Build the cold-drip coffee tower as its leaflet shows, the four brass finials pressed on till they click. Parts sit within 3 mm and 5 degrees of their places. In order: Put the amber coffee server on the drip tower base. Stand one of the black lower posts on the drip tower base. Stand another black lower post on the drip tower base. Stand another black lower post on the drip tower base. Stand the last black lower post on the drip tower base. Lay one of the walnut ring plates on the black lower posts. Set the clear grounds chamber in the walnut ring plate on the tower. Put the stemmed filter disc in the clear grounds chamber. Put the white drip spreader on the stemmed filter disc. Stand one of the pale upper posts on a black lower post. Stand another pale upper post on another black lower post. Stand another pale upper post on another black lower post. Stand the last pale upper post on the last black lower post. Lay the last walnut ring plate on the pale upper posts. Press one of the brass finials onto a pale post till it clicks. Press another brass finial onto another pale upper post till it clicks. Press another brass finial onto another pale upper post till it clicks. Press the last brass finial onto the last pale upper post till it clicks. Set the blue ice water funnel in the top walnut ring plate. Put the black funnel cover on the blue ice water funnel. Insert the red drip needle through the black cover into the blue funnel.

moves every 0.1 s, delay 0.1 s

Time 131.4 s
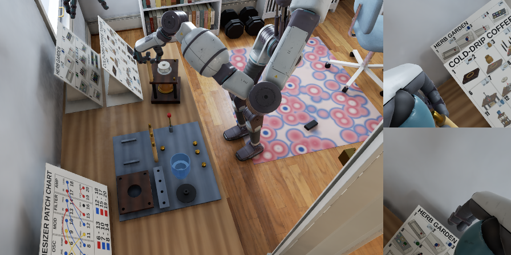C553 R392677541500600501409500460119t521486652i530630654m506630655e461648654 L453718508494600499599506509003t524459633i527427635m509445579e562704440

L499489559500503500500
L500494560500503500500
L500502556500503500500
L500508548500503501500
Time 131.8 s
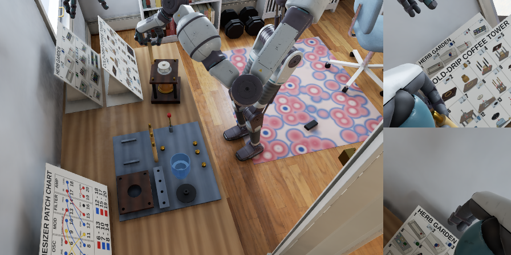C553 R392677541500600501409501460119t521486652i530630654m506630655e461648654 L453714532494600500600506505003t524459633i527427635m509445579e549707453

L500510536e486507520
L500510525e491505514
L500507514501501500500
L500504507
